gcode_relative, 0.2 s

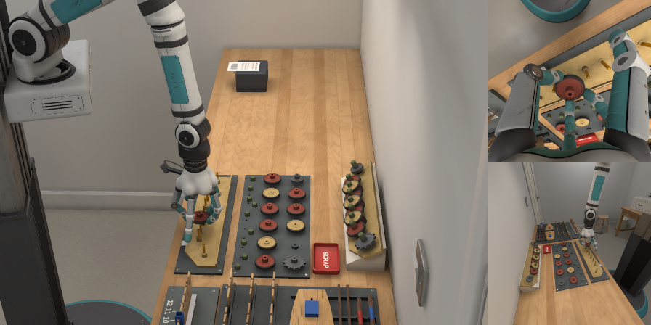R 402 -212 64, -1 0 -100, 100 -9 -1, 45, tips 0 -30 146, 90 -29 145, 18 25 146, -18 25 146, -95 -31 143. Base. Camera 293 -1779 1173, 12 84 -52, 99 -17 -4

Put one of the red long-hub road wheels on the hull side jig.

G91 G1 X-0.3 Y0.0 Z0.4 A0.0 B0.0 C0.0 S30.0
